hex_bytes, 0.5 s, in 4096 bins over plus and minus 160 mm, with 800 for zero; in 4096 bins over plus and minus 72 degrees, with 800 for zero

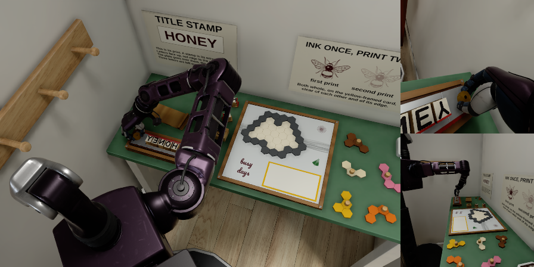R -316 939 612, 1 100 0, -97 1 -25, 19, tips 13 25 104, 20 55 106, 5 57 105, -8 33 51, -18 33 46. Base. Camera 980, -9 84 54, 99 10 0

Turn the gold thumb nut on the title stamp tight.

7FF7FD8028067FC9DEF3B7F77E380F80C80C8018008008008018057E27FF8107E5800800800
